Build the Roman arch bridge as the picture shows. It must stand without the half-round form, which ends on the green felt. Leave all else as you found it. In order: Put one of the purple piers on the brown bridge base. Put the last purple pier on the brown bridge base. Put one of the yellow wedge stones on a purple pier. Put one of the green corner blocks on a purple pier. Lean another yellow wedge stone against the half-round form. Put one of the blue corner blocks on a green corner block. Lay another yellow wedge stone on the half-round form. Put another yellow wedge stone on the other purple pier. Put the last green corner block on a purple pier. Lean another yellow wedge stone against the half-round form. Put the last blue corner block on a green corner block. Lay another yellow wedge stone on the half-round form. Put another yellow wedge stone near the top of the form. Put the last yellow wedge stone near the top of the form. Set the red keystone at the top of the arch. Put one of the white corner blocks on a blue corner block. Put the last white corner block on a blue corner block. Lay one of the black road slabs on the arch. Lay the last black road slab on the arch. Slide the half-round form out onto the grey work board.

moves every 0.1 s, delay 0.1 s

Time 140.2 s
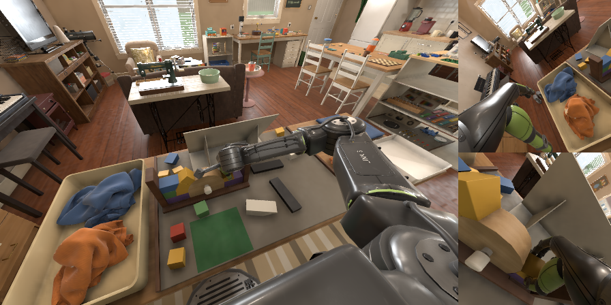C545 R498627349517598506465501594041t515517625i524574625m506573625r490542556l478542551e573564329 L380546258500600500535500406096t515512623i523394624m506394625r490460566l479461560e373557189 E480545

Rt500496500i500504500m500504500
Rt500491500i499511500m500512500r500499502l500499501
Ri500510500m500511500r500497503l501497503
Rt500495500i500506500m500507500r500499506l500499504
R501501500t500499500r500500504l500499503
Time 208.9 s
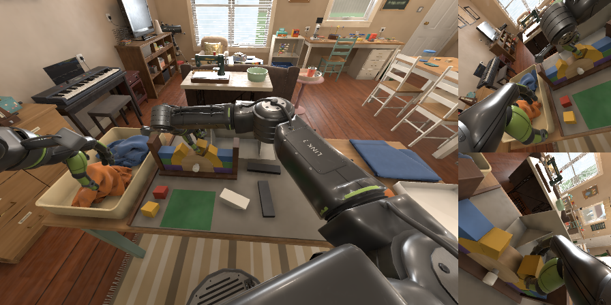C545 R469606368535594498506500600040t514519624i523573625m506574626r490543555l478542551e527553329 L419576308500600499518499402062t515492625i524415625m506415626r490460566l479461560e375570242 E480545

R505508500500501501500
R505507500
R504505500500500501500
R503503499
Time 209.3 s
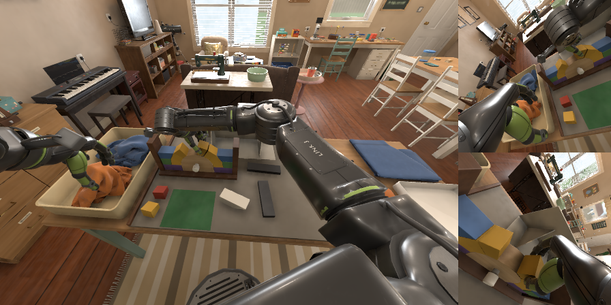C545 R471609368533594498507500600040t514519624i523573625m506574626r490543555l478542551e528554329 L419576308500600499518499402062t515492625i524415625m506415626r490460566l479461560e375570242 E480545

R502502499
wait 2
Rt501509499i500496500m500496499
Rt501500500i500499500m500499500
Rt500498500i500502500m500502500
Rt500496500i500504500m500504500
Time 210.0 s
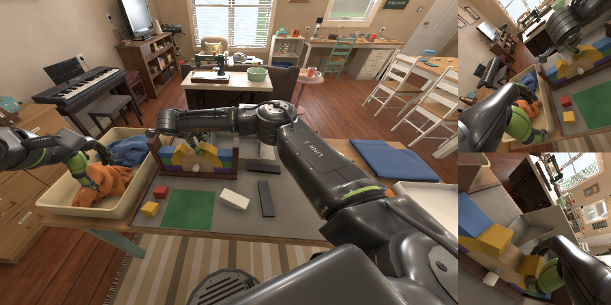C545 R471609368533594498507500600042t514517624i524574626m506574626r490543555l478542551e529555329 L418576308500600499518499402062t515492625i524415625m506415626r490460566l479461560e375570242 E480545

Rt500491500i500511500m500511500r500499502l500499501
Rt500491500m500510500r500496503l501497503
Rt501495500r500499505l500499504
Rr500499504l500499503
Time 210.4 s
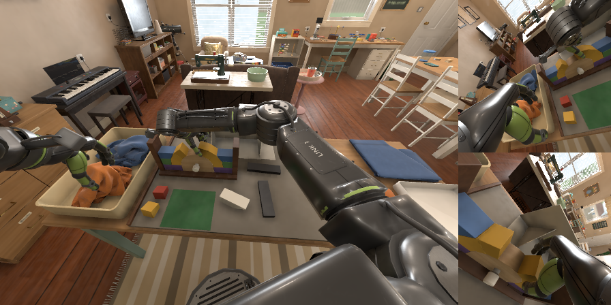C545 R471609368533594497507500600062t514508624i524585626m506585626r490540559l478539554e529555329 L418576308500600499518499402062t515492625i524415625m506415626r490460566l479461560e375570242 E480545

R502496500r500500506 L502504499500498500500
R502488500l500500503 L502511500500493499500
R503476499r500500504 L503522502501487498500
R506464497l501501503 L504534504502480497500e503509501
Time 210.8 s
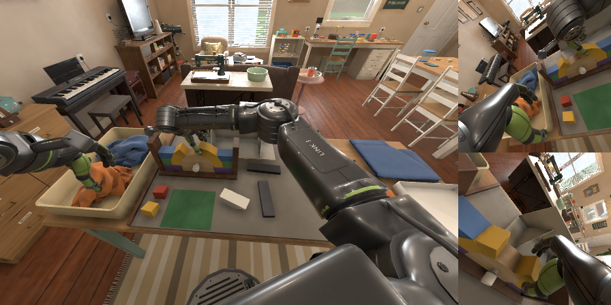C545 R471604368533594498507500600063t515508624i524585626m506586626r490540565l478540557e529552329 L419581309502600500528499404062t515492625i524415625m506415626r490460566l479461560e375572242 E480545

R518461493500497502500l501500502 L505543504502474497500e503508503
R537468487500493504500 L505546504502471497500
R552476483499487507500e573485505 L506548505503471497500
R557481482498482510500e587490497 L506548506504471497500
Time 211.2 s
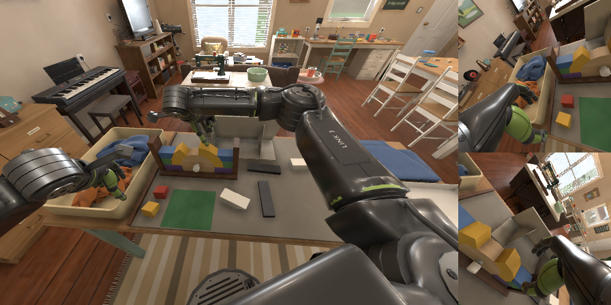C545 R482591365529596500499500600063t515508624i524585626m506586626r490540566l479540559e541546331 L420598311506600504560499420062t515492625i524415625m506415626r490460566l479461560e378577243 E480545

R557484481498479512500 L506548505504470497500
R556485480497478512500 L505548504504470497500
R555485480496478512500 L504543503504473498500
R553486481495479511500 L503538502503477499500e515514510
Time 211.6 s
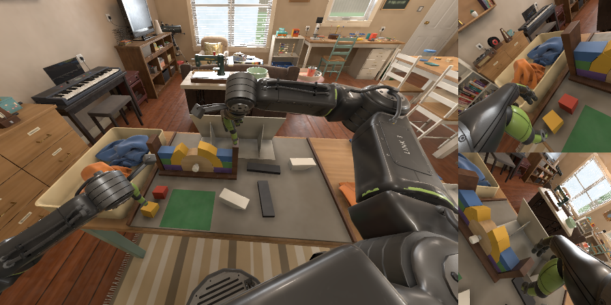C545 R505583357511599504468500595063t515508624i524585626m506586626r490540566l479540559e579545326 L421619314507599512589500454062t515492625i524415625m506415626r490460566l479461560e384590247 E480545

R548487484495483508500 L501529501502483500500e508501510
R540489487497491505500 L500520500502488500500e504498508
R528492489498497502500 L499512500502493500500e502498505
R518495492
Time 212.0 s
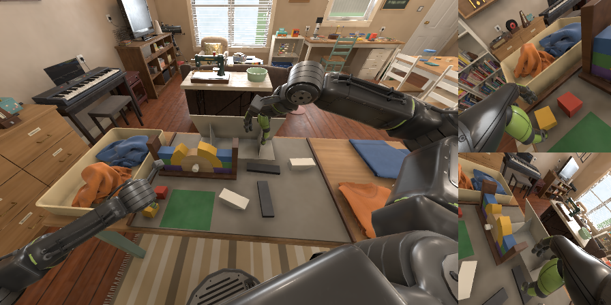C545 R524578351500600500450500587063t515508624i524585626m506586626r490540566l479540559e606549309 L422630315504599517597500477062t515492625i524415625m506415626r490460566l479461560e388595251 E480545

R510497495
hold
hold
R500501499
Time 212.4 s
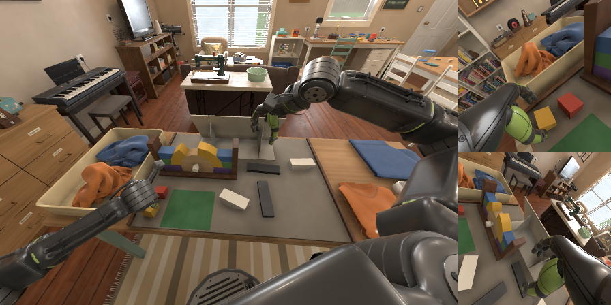C545 R528577349500600499450501587063t515508624i524585626m506586626r490540566l479540559e610549304 L422631315503598517597501477062t515492625i524415625m506415626r490460566l479461560e389595251 E480545

hold
L500503499
L501507499499499499500
L501512500
L501517500
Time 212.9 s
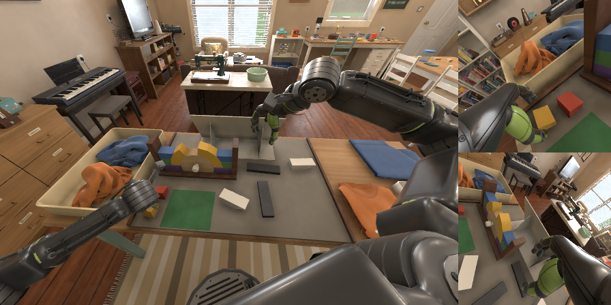C545 R528577349500600499450501587063t515508624i524585626m506586626r490540566l479540559e610549304 L422633315504599516598500478062t515492625i524415625m506415626r490460566l479461560e389595251 E480545

L500519499
L500518499
L500514499t500497500i500505500m500505500
L500510499
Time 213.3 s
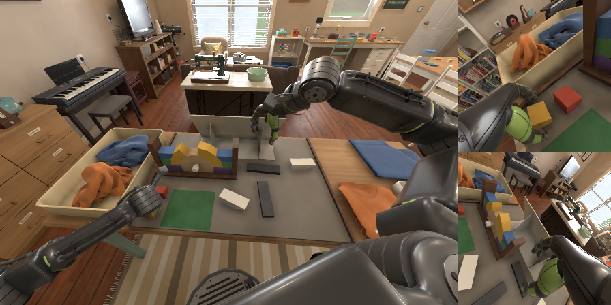C545 R528577349500600499450501587063t515508624i524585626m506586626r490540566l479540559e610549304 L422640315504599516598500478062t515492625i524415625m506415626r490460566l479461560e391598250 E480545

L500506499i500505500m500506500
Lt500497500i500505500m500506500
Li500505500m500506500
Lt500496500i500505500m500506500
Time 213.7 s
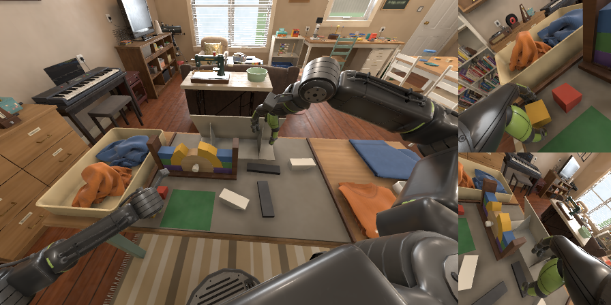C545 R528577349500600499450501587063t515508624i524585626m506586626r490540566l479540559e610549304 L422642315504599516598500478051t515488625i524422626m506423626r490460566l479461560e391599249 E480545

Lt500496500i500505500m500506500
Lt500496500i500505500m500506500
Lt500500499i500505500m500501500
Lt500497500i500501500m500502499
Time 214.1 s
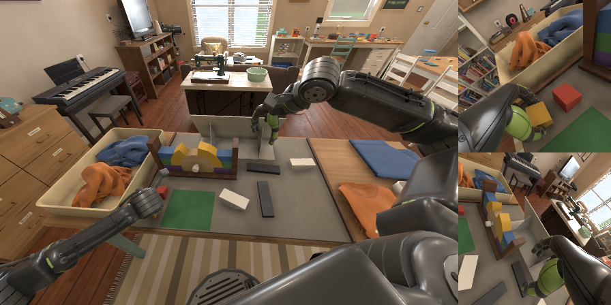C545 R528577349500600499450501587063t515508624i524585626m506586626r490540566l479540559e610549304 L422642315504599516598500478043t515486625i524428626m506428626r490460566l479461560e391599249 E480545

Lt501489499i500503499m500505498r500500498l500500498
L500495499t501482497i499506498m500508497r500500497l500500497
L499486499t501481496i499508498m500509497r500500497l501500497
L500474501497504501500t501481496i499510498m499511497r500500497l501500497e495485511
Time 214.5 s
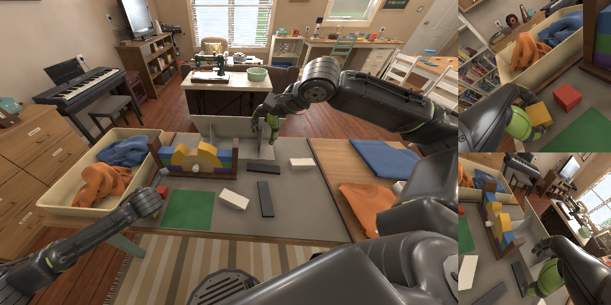C545 R528577349500600499450501587063t515508624i524585626m506586626r490540566l479540559e610549304 L422640315504599516598500478040t515484624i524428625m507429625r490460564l479461558e391599249 E480545

L502461505491513503500r500500497e493471521
L506453510486519505500r500500497l500500498e493453532
L510450516484522507500t501481497m500510497r500500497l500500498e498441539
L514452521484523509500e507440540
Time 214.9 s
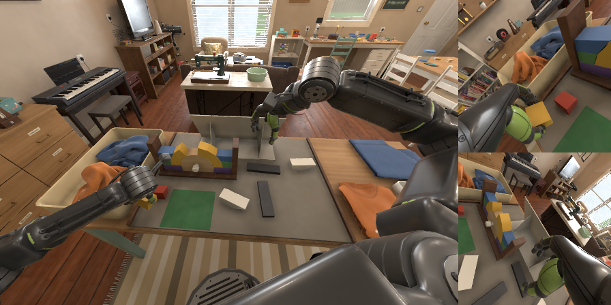C545 R528577349500600499450501587063t515508624i524585626m506586626r490540566l479540559e611549305 L425620319499600498589500454040t515484624i524429625m506430626r491460560l479461554e389580262 E480545

L517455526485524510500r500499498l500499498e517440539
L521460531486524511500e525438537
Re498498501 L525466535488523513500e534437535
L528473539490523514500r499499499l500499499e544444532
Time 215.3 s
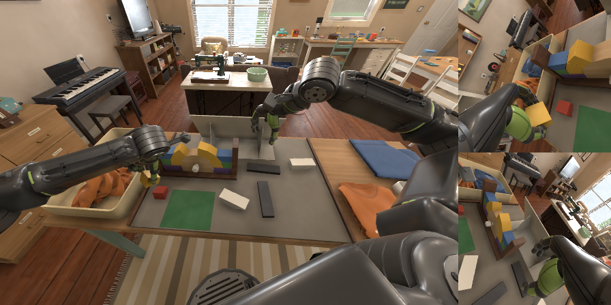C545 R528577349500600499450501587063t515508624i524585626m506586626r490540566l479540559e610549304 L432604330482597481570499429040t515484624i524429625m506430626r491459558l479460552e395561274 E480545

L531481542491523515500e548462527
L533488543492524515500e552481525
L535495543493524516500r500499499l500499499
L535500543495524517500e552508518
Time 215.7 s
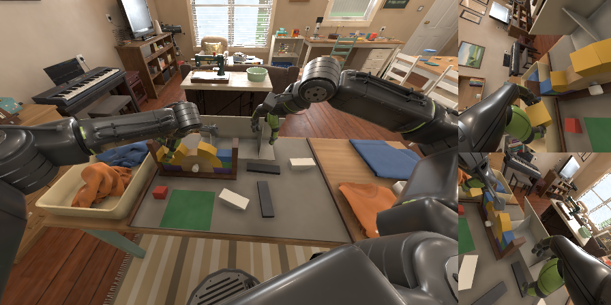C545 R528577349500600499450501587063t515508624i524585626m506586626r490540566l479540559e610549304 L445596349454586479541499409040t515484624i524429625m506430626r490459557l478459552e415544287 E480545

L536503541497524517500e549519514
L529513534498522515500e538527509
Re499500501 L518524523500520513500e521532504
L507528512501515510500e507531501
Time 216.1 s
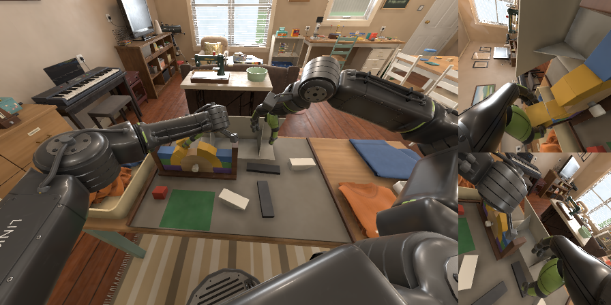C545 R528577349500600499450501587063t515508624i524585626m506586626r490540566l479540559e609549304 L458600367428569496505499400040t515484624i524429625m506430626r490458556l478458551e437555293 E480545

L500524504501510507500e498526498
L498516499501506504500e494517497
L498507498501503501500
hold
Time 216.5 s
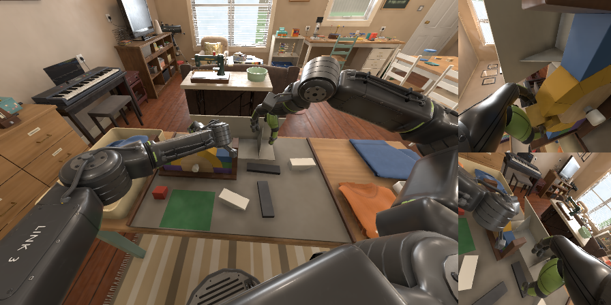C545 R528577349500600499450501587063t515508624i524585626m506586626r490540566l479540559e610549304 L458606369423564504495500400040t515484624i524429625m506430626r490458556l478458551e437562293 E480545

hold
hold
L500503499498501499500
L499506498496501498500e501505500
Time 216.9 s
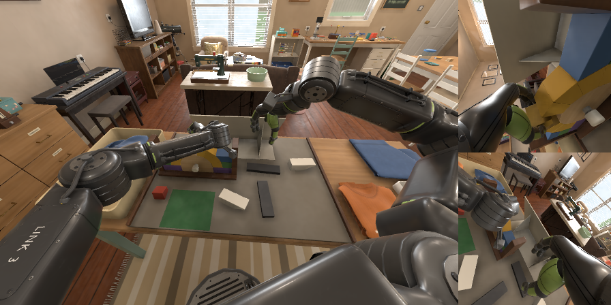C545 R528577349500600499450501587063t515508624i524585626m506586626r490540566l479540559e610549304 L458606369424564504494499400040t515484624i524429625m506430626r490458556l478458551e436563293 E480545

L497508498e500510499
L496509499499500500500e501510499
L496508499e500505499
L497507498e500502500
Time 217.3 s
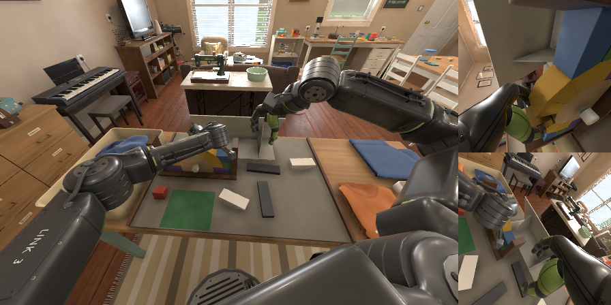C545 R528577349500600499450501587063t515508624i524585626m506586626r490540566l479540559e610549304 L457610369424565502494496400040t515484624i524429625m506430626r490458556l478458551e436567292 E480545

L497504498e499499500
L498503499
hold
hold
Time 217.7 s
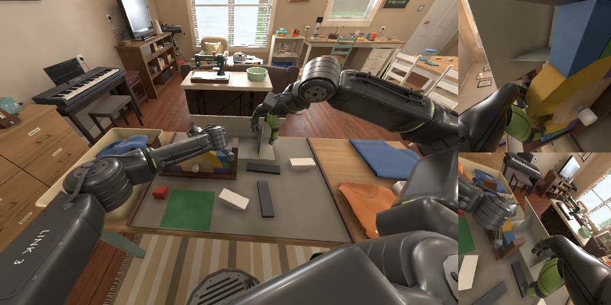C545 R528577349500600499450501587063t515508624i524585626m506586626r490540566l479540559e610549304 L456611369424565502494496400040t515484624i524429625m506430626r490458556l478458551e435568292 E480545

hold
Lt501490499i500504499m500505499
Lt501500500i501500500m500501500
Lt500502500i500498500m500498500
Lt500504500i500496500m500496500
Lt500509500i499488500m500486500r500501502l500501501
Li500488500m500486500l501503503
Lt500503500m500491499r500501506l500501504
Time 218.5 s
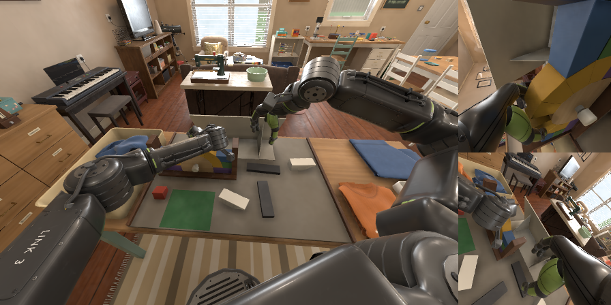C545 R528577349500600499450501587063t515508624i524585626m506586626r490540566l479540559e610549304 L456612369424565502494496400052t515490625i524423625m506423626r490458557l478459551e435568292 E480545

Lt500499500i500497500r500501504l500501503
L499495498t500498500l500500502
L499487499r500500502l500500503
L499476499500499498500t500499500r500500502
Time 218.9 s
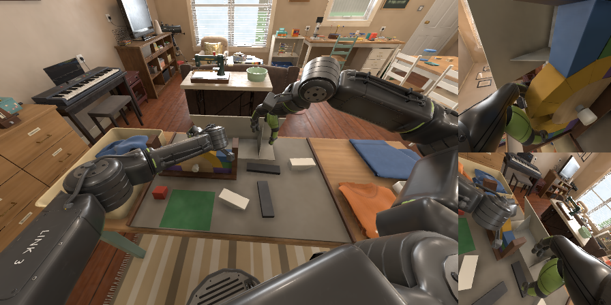C545 R528577349500600499450501587063t515508624i524585626m506586626r490540566l479540559e610549304 L456611368424565502494496400063t515493624i524415625m506415625r490460562l478461555e435567292 E480545

L498466498500496496500r500500502l501500502
L493463495500491491500r500500502l501500502e495477501
L487470489501486484500r500500502e487472500
Re500498500 L482479483502482481500r500500502e478472496
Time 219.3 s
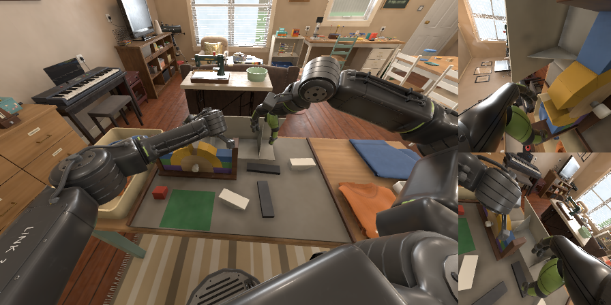C545 R528577349500600499450501587063t515508624i524585626m506586626r490540566l479540559e610549304 L455597368429571497500496400063t515492624i524415625m506414625r490460564l479460558e433560293 E480545

L478486479503481480500l500501501e473484494
L477491477504481480500e469497491
L477494476505481480500e466503488
L477498475507481480500e466511486
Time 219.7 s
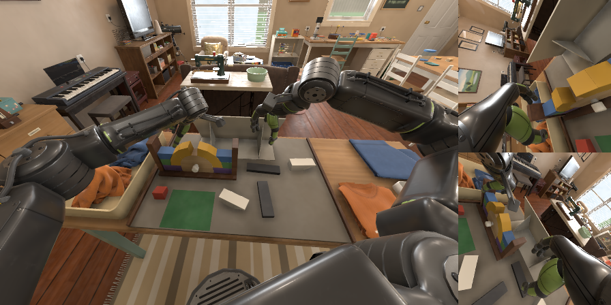C545 R528577349500600499450501587063t515508624i524585626m506586626r490540566l479540559e610549304 L448591359455588486526497403063t515492624i524415625m506414625r490460566l479461560e420554290 E480545

L477502474508481481500e466519483
L478509475509481482500e467522480
L479514477511481483500
L481519478512481483500
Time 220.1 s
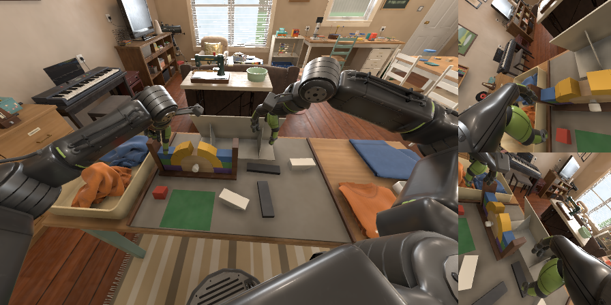C545 R528577349500600499450501587063t515508624i524585626m506586626r490540566l479540559e610549304 L440591349486598489552498414063t515492624i524415625m506414625r490460566l479461560e405562282 E480545

L483523480513481484500
L486525482514481485500
L488527483515481486500
L489528484516481488500
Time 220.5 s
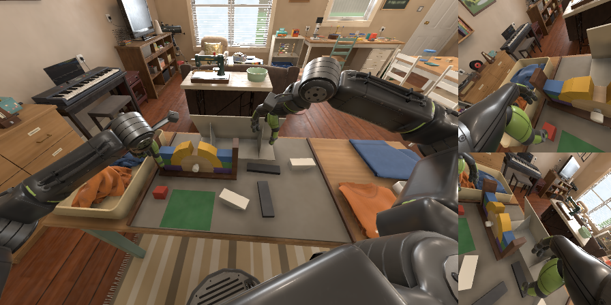C545 R528577349500600499450501587063t515508624i524585626m506586626r490540566l479540559e611549304 L433600341510599510574499433063t515492624i524415625m506414625r490460566l479461560e393575269 E480545

L490530485517482489500
L492530487518482490500
L493531487518481491500e497526475
L494531488519481492500e501525477
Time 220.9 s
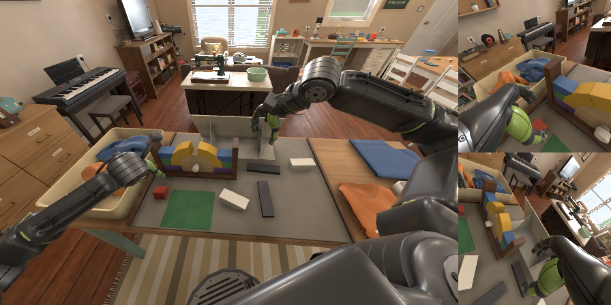C545 R528577349500600499450501587063t515508624i524585626m506586626r490540566l479540559e611549304 L429612337519590539590500456062t515492624i524415625m506414625r490460566l479461560e389589256 E480545

L495531489519482494500e505526479
L496529491518483496500e509525483
L498525493515486497500e511522489
L500519495512489498500e510516493
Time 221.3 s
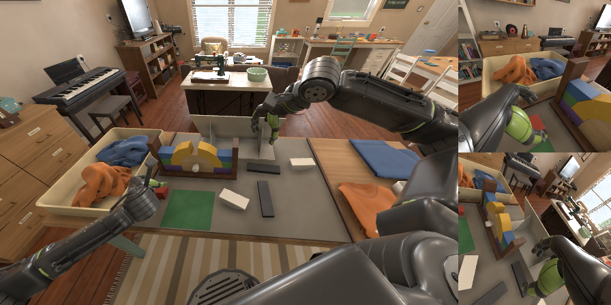C545 R528577349500600499450501587063t515508624i524585626m506586626r490540566l479540559e610549304 L426625333511574566599500483062t515492624i524415625m506414625r490460566l479461560e391601247 E480545

L500514497509492499500
L500508498505495499500
hold
L499501499
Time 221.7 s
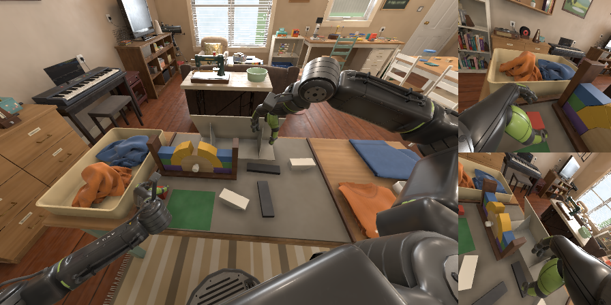C545 R528577349500600499450501587063t515508624i524585626m506586626r490540566l479540559e610549304 L426631332504564577600500495062t515492624i524415625m506414625r490460566l479461560e395607244 E480545

hold
hold
L499506499
L498511499
L498516500
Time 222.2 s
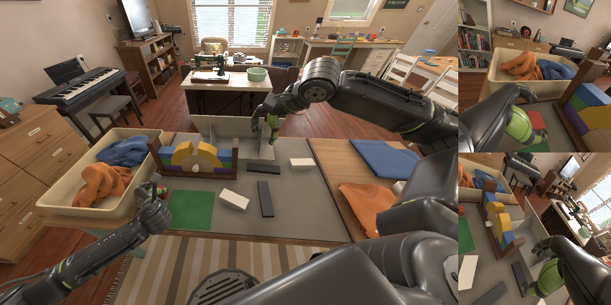C545 R528577349500600499450501587063t515508624i524585626m506586626r490540566l479540559e610549304 L426632332503564577600500496062t515492624i524415625m506414625r490460566l479461560e395607244 E480545

L498520500
L499521499
L500518499t500495500i500505500m500505500
L500513499
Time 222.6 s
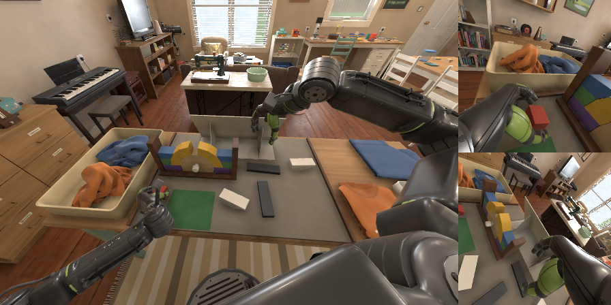C545 R528577349500600499450501587063t515508624i524585626m506586626r490540566l479540559e610549304 L425640333503564577600500496062t515492624i524415625m506415625r490460566l479461560e396609242 E480545

L499509499i500505500m500505500
L499505499t500496500i500505500m500505500
Lt500496500i500505500m500505500
L500501499500499501500t500496500i500505500m500505500
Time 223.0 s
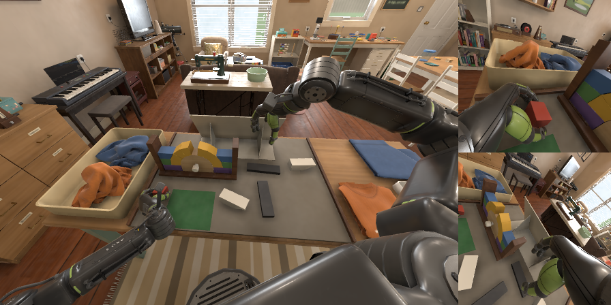C545 R528577349500600499450501587063t515508624i524585626m506586626r490540566l479540559e610549304 L425643333503564577600500496049t515486624i524422625m506422625r490460566l479461560e397610241 E480545

L500500499t500496500i500505500m500505500
L500500499500500500500t500496500i500505500m500505500
Lt500501500i500499500m500501500
Lt500493499i500502499m500502499r500500499l500500499
